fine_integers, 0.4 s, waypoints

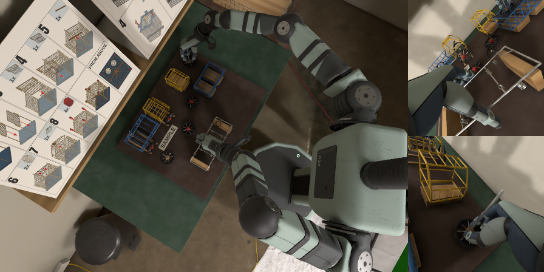R 613 -417 34, -7 38 -92, 99 15 -1, 3, tips 13 28 104, 13 51 105, 5 37 62, -8 34 55. L 463 -80 63, 1 -13 -99, -93 35 -6, 81, tips 13 11 103, 18 -89 104, 3 -89 105, -11 -90 102. Base. Camera 464 90 1099, 3 -18 -98, -99 -16 0
61282,-41655,3411,-18311,-21354,-3606,349,1288,2763,10447,1298,5090,10531,541,3655,6210,-843,3398,5543,46258,-8039,6271,17438,-25339,1764,8060,1262,1056,10323,1773,-8899,10427,334,-8948,10526,-1053,-9013,10209,0,0,0

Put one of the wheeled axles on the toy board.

61246,-41621,4413,-18310,-21355,-3607,0,1288,3617,10226,1435,4309,10282,545,3668,5696,-842,3404,5121,46261,-8043,6266,17438,-25338,1763,8060,1260,1026,10333,1776,-8897,10428,332,-8946,10526,-1057,-9014,10208,10,15,1
